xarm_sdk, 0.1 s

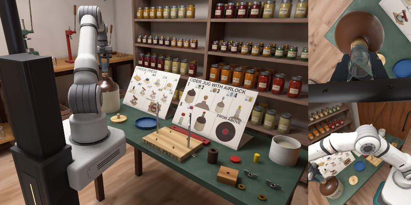R 580 374 1097, 0 -1 -100, 58 -81 1, 37. Base. Camera -499 -629 1378, 81 47 -36, 50 -86 0
arm.set_servo_cartesian([579.5, 373.6, 1096.9, 179.6, 0.5, 35.6])
arm.set_gripper_position(283)
base.move(0.0, 0.0, 0.0)

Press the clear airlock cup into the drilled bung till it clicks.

arm.set_servo_cartesian([579.7, 373.7, 1090.8, 179.6, 0.5, 35.6])
arm.set_gripper_position(182)
